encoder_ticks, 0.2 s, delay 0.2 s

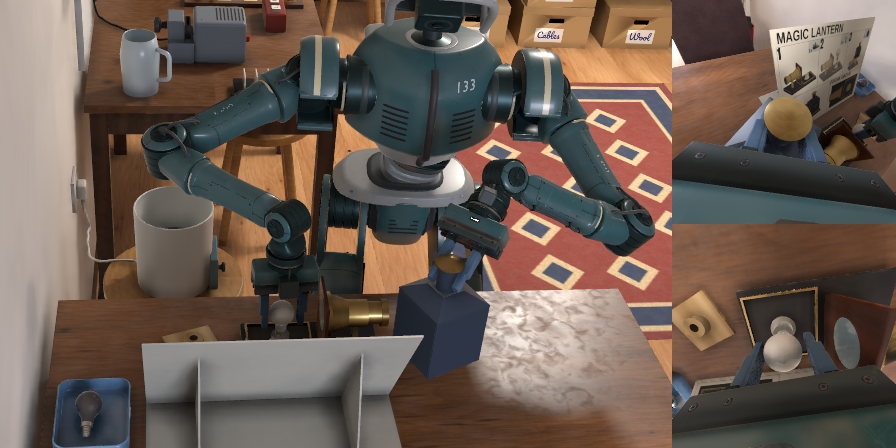R joints 66 58 -74 110 -103 90 -140, 425 -261 87, 1 0 -100, -19 98 0, 54. L joints 58 29 -55 121 -143 75 39, 498 4 246, 67 -49 -56, -59 -81 1, 35. Torso joints 340. Base. Camera 1919 -302 1314, -82 7 -56, 3 100 8
2802,2706,1211,3304,872,3076,452,54,2709,2377,1418,3430,424,2901,2497,35,340,0,0,2048

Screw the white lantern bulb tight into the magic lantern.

2796,2703,1218,3304,868,3081,563,40,2709,2378,1419,3431,424,2902,2498,0,340,0,0,2048
